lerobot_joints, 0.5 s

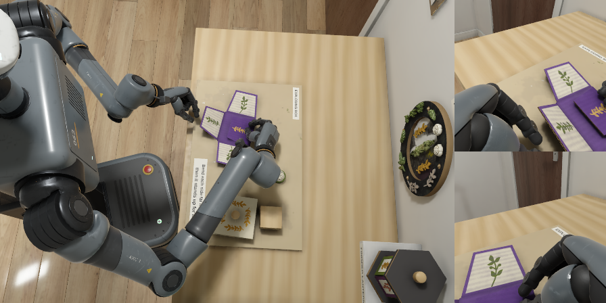R joints 24 33 -38 97 70 -49 17, 544 -7 30, -31 56 -77, 87 49 1, 0, tips 17 37 124, 24 56 125, 6 44 75, -13 40 67. L joints -7 41 -59 136 -22 -78 132, 379 70 50, 31 -56 -77, -65 -72 26, 0, tips 17 -36 123, 24 -57 125, 6 -44 75, -13 -40 66. Torso joints 666. Base. Camera 349 -400 1181, 9 28 -96, 97 -26 1
{"right_j1.pos": 24.4, "right_j2.pos": 33.4, "right_j3.pos": -38.1, "right_j4.pos": 96.7, "right_j5.pos": 70.2, "right_j6.pos": -48.7, "right_j7.pos": 16.8, "right_grip.pos": 0, "right_thumb_x.pos": 17.0, "right_thumb_y.pos": 36.5, "right_thumb_z.pos": 123.7, "right_index_x.pos": 24.3, "right_index_y.pos": 56.4, "right_index_z.pos": 125.0, "right_middle_x.pos": 5.6, "right_middle_y.pos": 43.7, "right_middle_z.pos": 75.0, "right_ring_x.pos": -13.1, "right_ring_y.pos": 40.3, "right_ring_z.pos": 66.8, "left_j1.pos": -7.2, "left_j2.pos": 41.2, "left_j3.pos": -58.5, "left_j4.pos": 135.8, "left_j5.pos": -21.6, "left_j6.pos": -78.5, "left_j7.pos": 132.4, "left_grip.pos": 0, "left_thumb_x.pos": 16.9, "left_thumb_y.pos": -36.0, "left_thumb_z.pos": 123.2, "left_index_x.pos": 24.4, "left_index_y.pos": -56.8, "left_index_z.pos": 125.2, "left_middle_x.pos": 5.6, "left_middle_y.pos": -43.7, "left_middle_z.pos": 74.7, "left_ring_x.pos": -13.1, "left_ring_y.pos": -40.4, "left_ring_z.pos": 66.5, "t1.pos": 666.4, "forward.pos": 0.0, "left.pos": 0.0, "turn_left.pos": 0.0}

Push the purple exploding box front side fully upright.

{"right_j1.pos": 24.4, "right_j2.pos": 33.3, "right_j3.pos": -38.2, "right_j4.pos": 96.2, "right_j5.pos": 70.3, "right_j6.pos": -48.6, "right_j7.pos": 16.3, "right_grip.pos": 0, "right_thumb_x.pos": 14.5, "right_thumb_y.pos": 33.9, "right_thumb_z.pos": 124.2, "right_index_x.pos": 23.9, "right_index_y.pos": 56.9, "right_index_z.pos": 125.4, "right_middle_x.pos": 5.6, "right_middle_y.pos": 43.7, "right_middle_z.pos": 75.1, "right_ring_x.pos": -13.1, "right_ring_y.pos": 40.1, "right_ring_z.pos": 67.3, "left_j1.pos": -1.5, "left_j2.pos": 36.2, "left_j3.pos": -57.2, "left_j4.pos": 133.5, "left_j5.pos": -19.0, "left_j6.pos": -81.3, "left_j7.pos": 129.7, "left_grip.pos": 0, "left_thumb_x.pos": 16.8, "left_thumb_y.pos": -36.1, "left_thumb_z.pos": 123.2, "left_index_x.pos": 24.5, "left_index_y.pos": -56.6, "left_index_z.pos": 125.2, "left_middle_x.pos": 5.6, "left_middle_y.pos": -43.7, "left_middle_z.pos": 74.8, "left_ring_x.pos": -13.2, "left_ring_y.pos": -40.6, "left_ring_z.pos": 66.8, "t1.pos": 665.7, "forward.pos": 0.0, "left.pos": 0.0, "turn_left.pos": 0.0}
